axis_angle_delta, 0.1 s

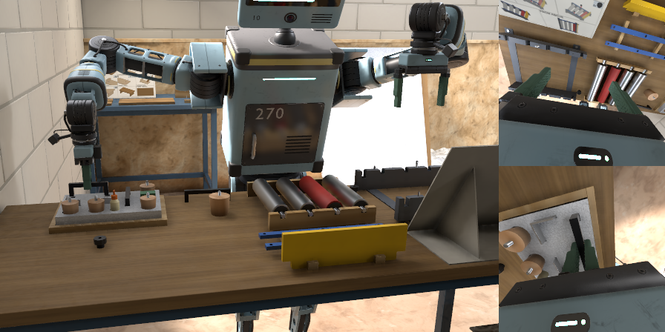R 229 -618 927, 0 0 -100, -100 -1 0, 11. L 500 244 1185, 0 1 -100, 0 -100 -1, 110. Base. Camera 1656 -442 1363, -94 20 -27, 20 98 1

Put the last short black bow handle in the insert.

right position: 0.0 0.0 -0.5; gripper: 0.7
left position: 0.0 0.0 0.0
base: 0.0 0.0 0.0
